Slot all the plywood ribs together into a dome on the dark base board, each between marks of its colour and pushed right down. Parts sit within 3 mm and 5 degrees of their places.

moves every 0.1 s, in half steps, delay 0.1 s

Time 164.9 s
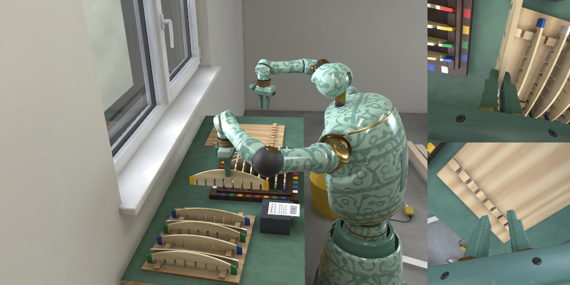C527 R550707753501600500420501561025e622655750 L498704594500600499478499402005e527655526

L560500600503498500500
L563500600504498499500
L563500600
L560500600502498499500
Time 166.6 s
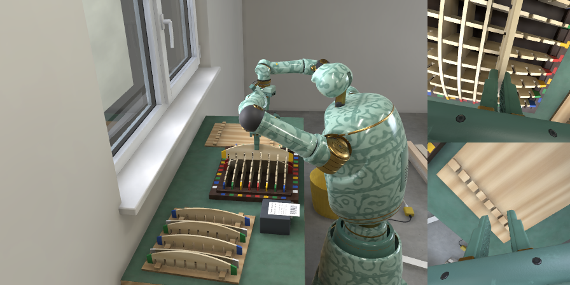C527 R550707753501600499420501561025e622655750 L530707647501600500480500402005e519640576

L499506498
L502512499
L502522499
L502532499
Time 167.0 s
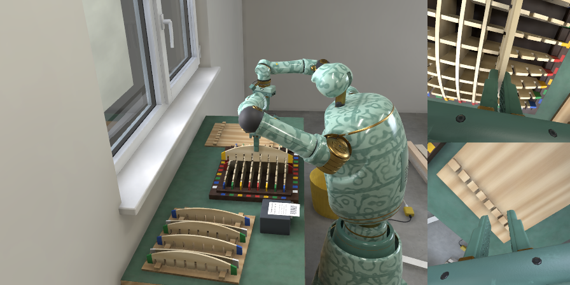C527 R550707753501600499420501561025e622655750 L530709647501600500480500402005e519641575

L500538500
L502536499
L502528499
L502522499
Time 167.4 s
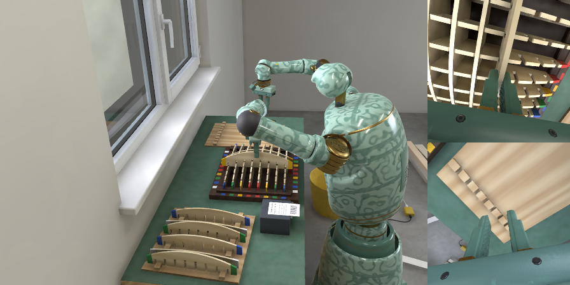C527 R550707753501600499420501561025e622655750 L530717646501600500480500402005e517645577

L503524500
L503530500
L502534499
L502534499
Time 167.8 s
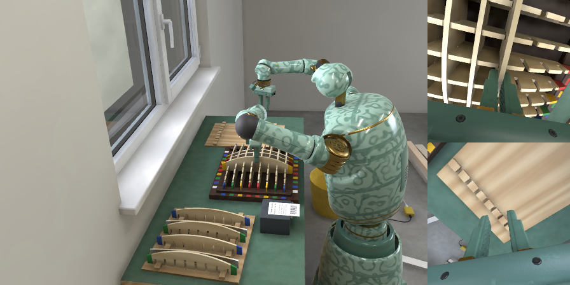C527 R550707753501600499420501561025e622655750 L530723647501600500480500402005e516648578

L502524499
L502516499
hold
L502504499
